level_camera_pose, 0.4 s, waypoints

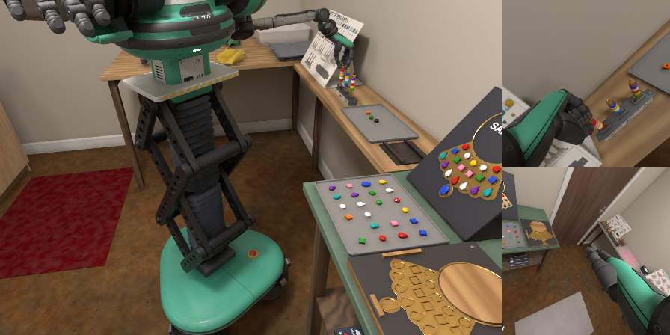R -226 71 418, 0 100 0, 70 0 -72, 30, tips 55 104 74, 27 143 97, 5 153 102, -18 145 97, -40 123 85. L 366 416 1390, -1 100 0, -100 -1 4, 4, tips 14 -37 124, 22 -60 125, 4 -52 124, -13 -51 122, -28 -54 109. Base. Camera 1334, -2 55 84, 100 4 0
R444518354500600500570500428030t500500500i500500500m500500500r500500500l500500500 L591604597499600500400499504004t500500500i500500500m500500500r500500500l500500500 B500500500

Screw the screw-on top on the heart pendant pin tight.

R444518355500600500570500428029m500500499 L592604598500600500417500556000t502492497i499508498r500499500
